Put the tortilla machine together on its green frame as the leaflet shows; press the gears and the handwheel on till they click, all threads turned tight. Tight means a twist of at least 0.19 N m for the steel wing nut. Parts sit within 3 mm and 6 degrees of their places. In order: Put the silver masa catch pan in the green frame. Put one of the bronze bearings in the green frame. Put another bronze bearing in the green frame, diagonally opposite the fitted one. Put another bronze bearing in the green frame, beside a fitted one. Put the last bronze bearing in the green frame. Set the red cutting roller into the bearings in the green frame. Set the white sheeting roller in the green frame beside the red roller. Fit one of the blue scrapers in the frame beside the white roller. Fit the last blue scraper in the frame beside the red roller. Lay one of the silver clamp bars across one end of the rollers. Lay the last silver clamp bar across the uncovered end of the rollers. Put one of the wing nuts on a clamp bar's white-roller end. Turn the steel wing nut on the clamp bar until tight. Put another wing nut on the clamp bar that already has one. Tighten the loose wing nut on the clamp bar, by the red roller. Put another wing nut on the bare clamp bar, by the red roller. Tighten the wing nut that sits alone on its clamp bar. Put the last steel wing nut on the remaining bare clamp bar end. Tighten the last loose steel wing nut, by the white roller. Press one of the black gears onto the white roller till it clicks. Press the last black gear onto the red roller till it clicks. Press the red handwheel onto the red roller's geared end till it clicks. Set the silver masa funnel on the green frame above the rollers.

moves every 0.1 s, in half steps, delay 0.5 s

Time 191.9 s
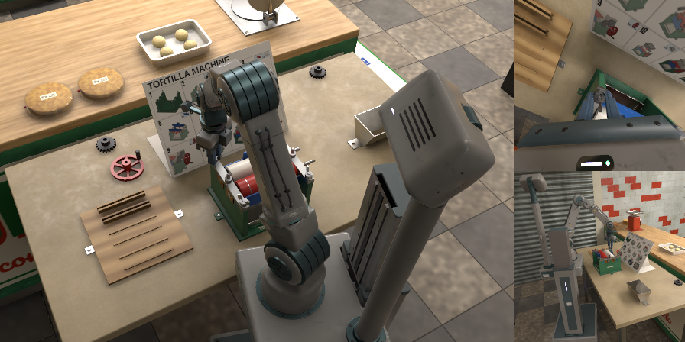C550 R483784497500600500551500586020e503667435

R502500499500594500500
R500500500500560500500
R500500500500524500500
hold
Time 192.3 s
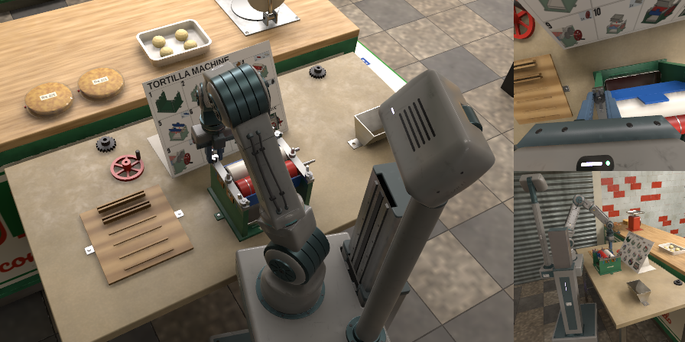C550 R483784497500600500595500531020e498668433

hold
R501500502500504500516
hold
hold
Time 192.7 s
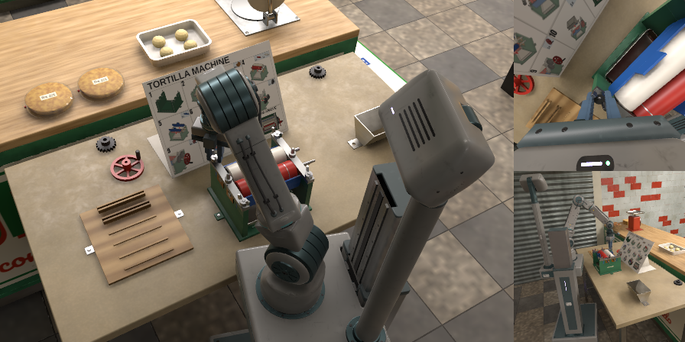C550 R483784497500600500596500472020e494669431

R499500498
hold
hold
hold
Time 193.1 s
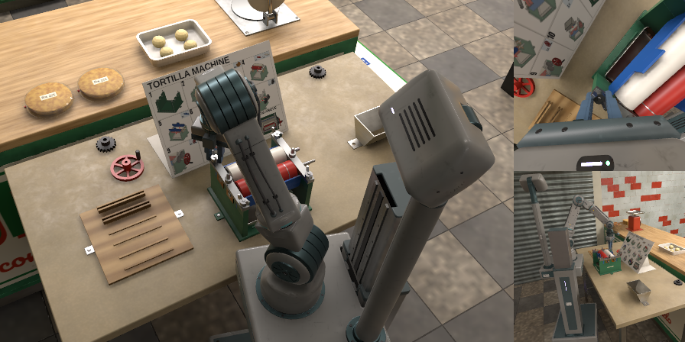C550 R483784497500600500595500470035e493669431

R500478500
R495458503501498502500
R472452512503492500500
R444460525504486499508
R418476536506482501500
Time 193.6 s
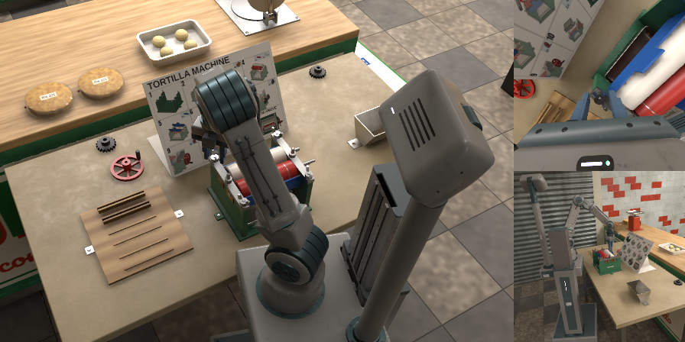C550 R483784497500600500595500469036e493669431

R405486542507478503500
R402492544507476503500
R400494545507476503500
R399494544507476503500
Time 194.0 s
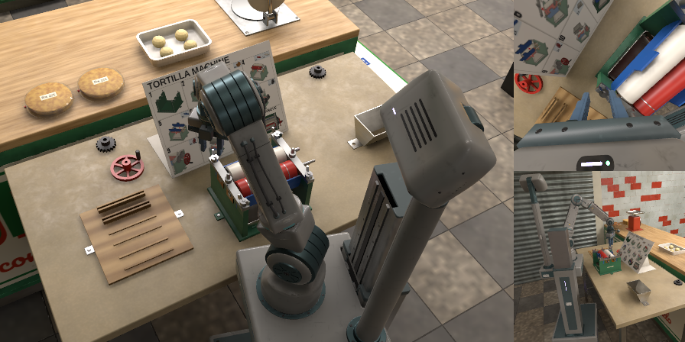C550 R479776499500600501596501472036e496668429

R400492545510476503500
R400492545510476503500
R401492543507476503500e453548528
R401492543507476503500
